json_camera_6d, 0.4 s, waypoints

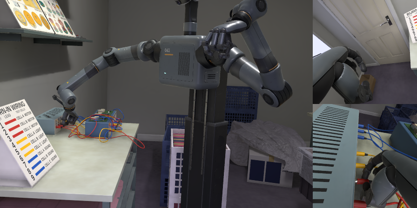R -544 130 1957, -41 89 17, 38 0 93, 0, tips 15 36 107, 25 54 109, 6 45 64, -14 43 56. L 191 -149 1050, -20 98 4, 79 14 59, 10, tips 18 -28 107, 26 -65 109, 6 -44 75, -13 -40 67. Base. Camera 1307, 4 -99 -16
{"right": {"position": [-0.544, 0.130, 1.957], "rotation": [-0.829, -0.449, 0.334, 0.376, -0.005, 0.927], "gripper": 0.000, "thumb": [0.015, 0.036, 0.107], "index": [0.025, 0.054, 0.109], "middle": [0.006, 0.045, 0.064], "ring": [-0.014, 0.043, 0.056]}, "left": {"position": [0.191, -0.149, 1.050], "rotation": [-0.574, -0.153, 0.805, 0.793, 0.142, 0.592], "gripper": 0.010, "thumb": [0.018, -0.028, 0.107], "index": [0.026, -0.065, 0.109], "middle": [0.006, -0.044, 0.075], "ring": [-0.013, -0.040, 0.067]}, "base": [0.000, 0.000, 0.000]}

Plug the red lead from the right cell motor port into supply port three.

{"right": {"position": [-0.550, 0.129, 1.952], "rotation": [-0.854, -0.384, 0.351, 0.387, -0.019, 0.922], "gripper": 0.000, "thumb": [0.020, 0.056, 0.095], "index": [0.023, 0.034, 0.094], "middle": [0.006, 0.045, 0.063], "ring": [-0.013, 0.042, 0.057]}, "left": {"position": [0.190, -0.148, 1.050], "rotation": [-0.574, -0.153, 0.805, 0.793, 0.141, 0.592], "gripper": 0.010, "thumb": [0.017, -0.028, 0.107], "index": [0.025, -0.065, 0.108], "middle": [0.006, -0.044, 0.074], "ring": [-0.013, -0.040, 0.066]}, "base": [0.000, 0.000, 0.000]}
